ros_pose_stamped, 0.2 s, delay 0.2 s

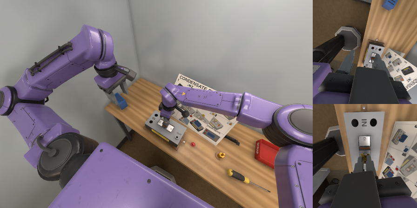R 402 112 163, -1 0 -100, 100 3 -1, 12. L 310 306 352, 1 -2 -100, 100 -8 1, 56. Base. Camera 116 33 689, 54 27 -80, 45 -89 0
right_pose: {position: {x: 0.4016, y: 0.1119, z: 0.1635}, orientation: {x: -0.696, y: -0.718, z: 0.003, w: 0.001}}
right_gripper: {position: 0.0115}
left_pose: {position: {x: 0.3097, y: 0.3061, z: 0.3517}, orientation: {x: 0.735, y: 0.678, z: -0.001, w: 0.010}}
left_gripper: {position: 0.0564}
base: {forward: 0.0000, left: 0.0000, turn_left: 0.000}

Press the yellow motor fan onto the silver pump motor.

right_pose: {position: {x: 0.4010, y: 0.1112, z: 0.1571}, orientation: {x: -0.696, y: -0.718, z: -0.001, w: 0.000}}
right_gripper: {position: 0.0000}
left_pose: {position: {x: 0.3096, y: 0.3063, z: 0.3516}, orientation: {x: 0.735, y: 0.678, z: -0.001, w: 0.010}}
base: {forward: -0.0001, left: 0.0000, turn_left: 0.000}
